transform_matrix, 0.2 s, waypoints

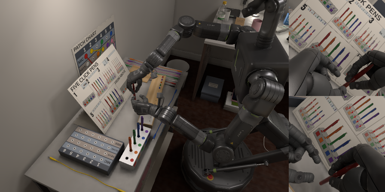R 613 58 880, 2 1 -100, 96 26 3, 0, tips 15 39 125, 25 54 126, 6 55 126, -10 42 58, -22 41 52. L 589 109 884, 34 -91 -25, -93 -37 7, 11, tips 15 -28 124, 16 -65 126, 7 -43 74, -10 -40 66, -22 -39 59. Base. Camera 441 916 1695, 10 -71 -70, -99 -14 0
right matrix: -0.263 0.964 0.024 0.613 0.965 0.263 0.010 0.058 0.003 0.026 -1.000 0.880; gripper: 0.000; thumb: 0.015 0.039 0.125; index: 0.025 0.054 0.126; middle: 0.006 0.055 0.126; ring: -0.010 0.042 0.058; little: -0.022 0.041 0.052
left matrix: 0.158 -0.928 0.337 0.589 -0.206 -0.365 -0.908 0.109 0.966 0.074 -0.249 0.884; gripper: 0.011; thumb: 0.015 -0.028 0.124; index: 0.016 -0.065 0.126; middle: 0.007 -0.043 0.074; ring: -0.010 -0.040 0.066; little: -0.022 -0.039 0.059
base: 0.000 0.000 0.000

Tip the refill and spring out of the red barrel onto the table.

right matrix: -0.263 0.964 0.029 0.613 0.965 0.263 0.018 0.058 0.010 0.033 -0.999 0.892; thumb: 0.016 0.047 0.122; index: 0.023 0.049 0.124; middle: 0.006 0.050 0.124; little: -0.021 0.041 0.052
left matrix: 0.159 -0.928 0.338 0.589 -0.206 -0.365 -0.908 0.109 0.966 0.074 -0.249 0.884; little: -0.021 -0.039 0.059
